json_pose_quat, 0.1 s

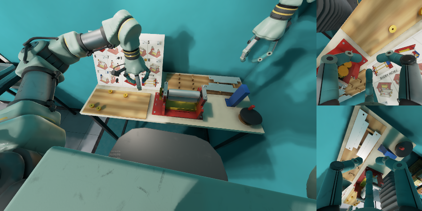R 623 -316 231, 0 0 -100, -100 -6 0, 36, tips 0 -26 147, 23 13 146, -23 13 147. L 462 175 132, 0 -3 -100, 14 99 -3, 38, tips 0 27 132, 23 -13 133, -23 -14 132. Base. Camera 97 13 510, 56 10 -83, 18 -98 0
{"right": {"position": [0.623, -0.316, 0.231], "rotation": [0.002, -0.726, 0.687, 0.000], "gripper": 0.036, "thumb": [0.000, -0.026, 0.147], "index": [0.023, 0.013, 0.146], "middle": [-0.023, 0.013, 0.147]}, "left": {"position": [0.462, 0.175, 0.132], "rotation": [0.001, 0.072, 0.997, -0.013], "gripper": 0.038, "thumb": [0.000, 0.027, 0.132], "index": [0.023, -0.013, 0.133], "middle": [-0.023, -0.014, 0.132]}, "base": [0.000, 0.000, 0.000]}

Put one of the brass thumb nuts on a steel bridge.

{"right": {"position": [0.622, -0.317, 0.231], "gripper": 0.037, "thumb": [0.000, -0.026, 0.146], "index": [0.023, 0.013, 0.147]}, "left": {"position": [0.465, 0.253, 0.103], "rotation": [0.002, 0.128, 0.992, -0.003], "index": [0.024, -0.013, 0.133], "middle": [-0.024, -0.014, 0.132]}}
